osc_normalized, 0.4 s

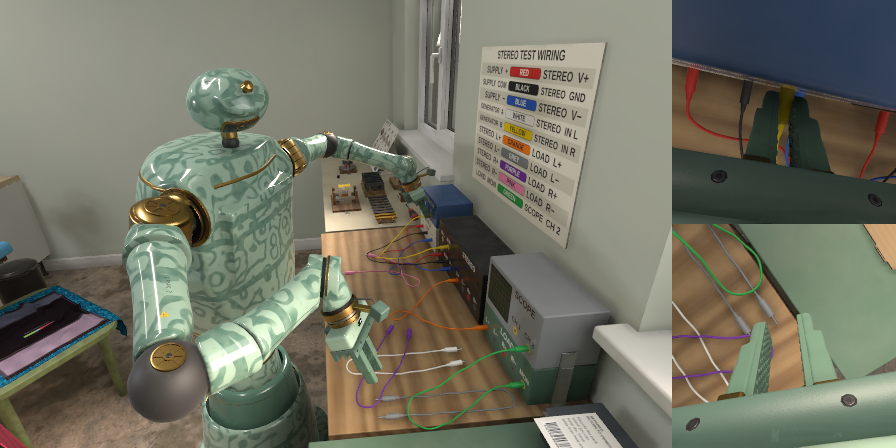R 444 -192 159, 40 0 -92, 0 -100 0, 23. L 420 637 133, 38 18 -91, 41 -91 -2, 10. Base. Camera 606 -721 707, -34 85 -41, 94 35 -7

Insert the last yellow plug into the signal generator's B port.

[0.000, 0.000, 0.000, 0.000, 0.000, 0.000, 0.59, -0.015, -0.006, 0.015, 0.000, 0.000, 0.000, 0.58, 0.000, 0.000, 0.000]
